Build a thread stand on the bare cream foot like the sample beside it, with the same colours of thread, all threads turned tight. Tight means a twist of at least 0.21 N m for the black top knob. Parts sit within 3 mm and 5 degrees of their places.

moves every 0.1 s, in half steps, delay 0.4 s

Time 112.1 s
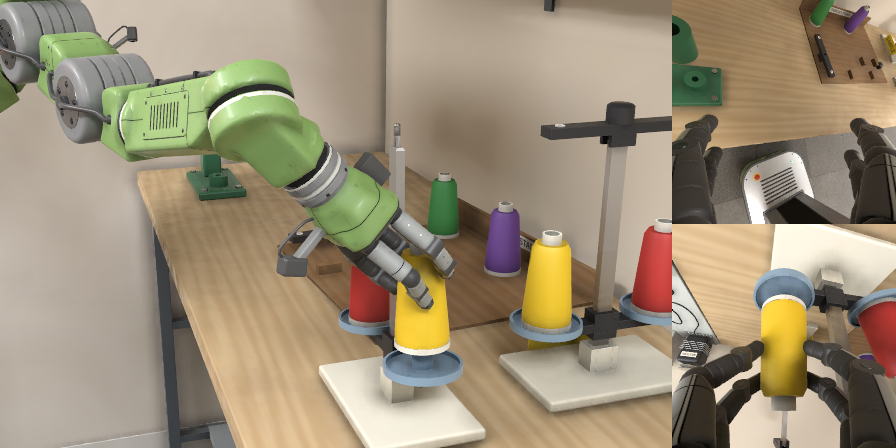C518 R518582459562573527451509587036t519474646i518526646m482525646r482475646e431543502 L406576662562576479512465407126t518574647i518426647m482426647r482574647e340567614

R501502502
R501504502
R498506501
R497506500
R497506500
R497508500
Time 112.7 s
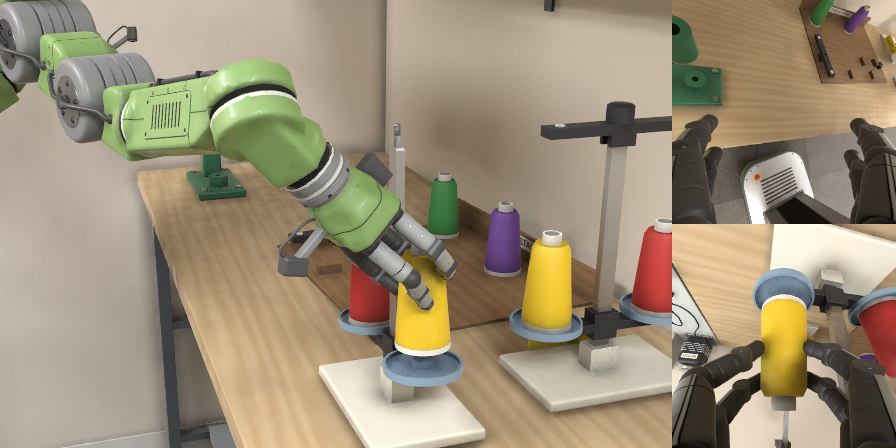C518 R519583459562574527452508588036t519474646i518526646m482525646r482475646e432543502 L406576662562576479512465407126t518574647i518426647m482426647r482574647e340567614

R498508501
R498506501
R498506501
R498508501
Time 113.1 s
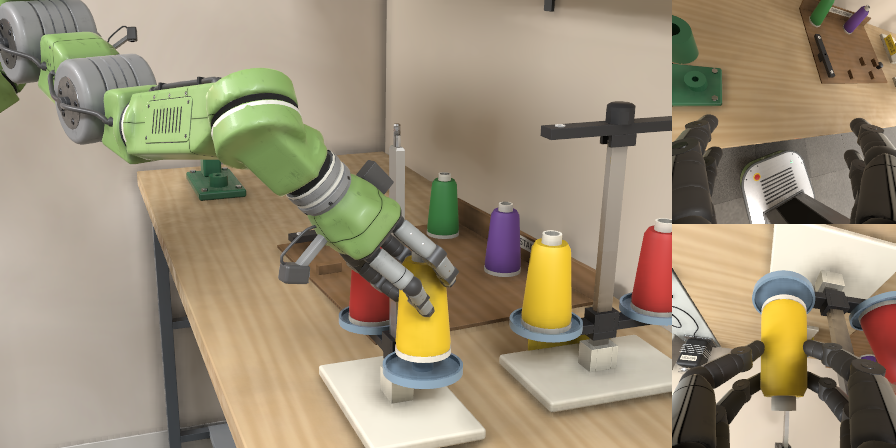C518 R519584459562574527452508588036t519474646i518526646m482525646r482475646e432543502 L406576662562576479512465407126t518574647i518426647m482426647r482574647e340567614

R497508500
R499506498503500500500
R499504496507500503500
R500504493507500503500
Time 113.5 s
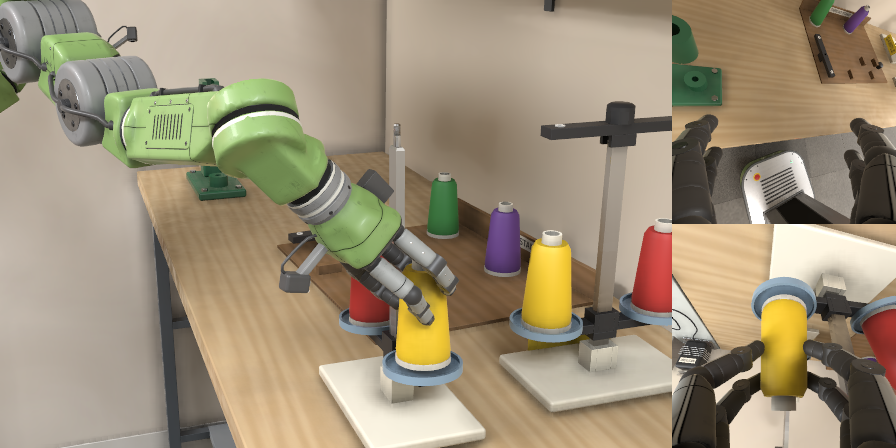C518 R519587459562574527452508588036t519474646i518526646m482525646r482475646e432544502 L406576662562576479512465407126t518574647i518426647m482426647r482574647e340567614

R500504493507500503500
hold
hold
hold
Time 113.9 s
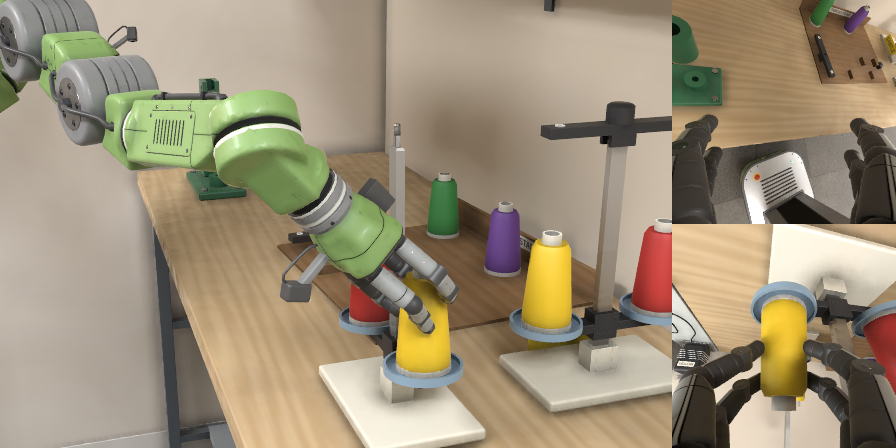C518 R519589458561574529452505588036t519474646i518526646m482525646r482475646e433543500 L406576662562576479512465407126t518574647i518426647m482426647r482574647e340567614

hold
hold
hold
R498500501
